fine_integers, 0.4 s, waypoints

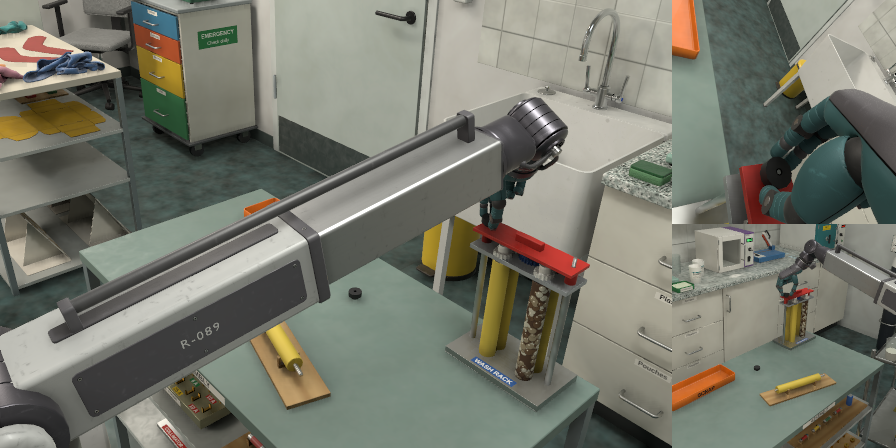R 808 234 274, 0 0 -100, 42 91 0, 24, tips 15 27 122, 23 68 123, 6 66 123, -8 28 65, -17 31 57. Base. Camera 147 -568 818, 37 79 -49, 91 -41 2
80800,23399,27363,-6764,-30675,46,2434,1489,2741,12191,2291,6773,12266,587,6576,12340,-752,2845,6546,-1681,3057,5675,0,0,0

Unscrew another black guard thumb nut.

80638,23440,27476,-18902,-25110,35,3372,1498,2288,12192,2395,7178,12282,587,7197,12294,-851,3042,7405,-1788,3098,6569,24,-14,-5
